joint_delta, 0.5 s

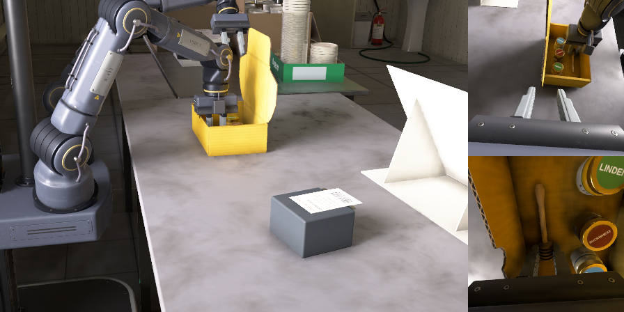R joints -32 33 -8 90 -20 68 -56, 463 -76 21, 0 -8 -100, 100 -1 0, 22. L joints -2 37 -4 42 23 100 -85, 575 168 212, 1 -64 -77, -100 -3 1, 36. Torso joints 327. Base. Camera 116 -1559 532, 24 91 -35, 97 -25 2

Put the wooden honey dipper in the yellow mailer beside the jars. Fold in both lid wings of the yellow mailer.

R500499500501500501500509 L501516506478502514493500 B500500500
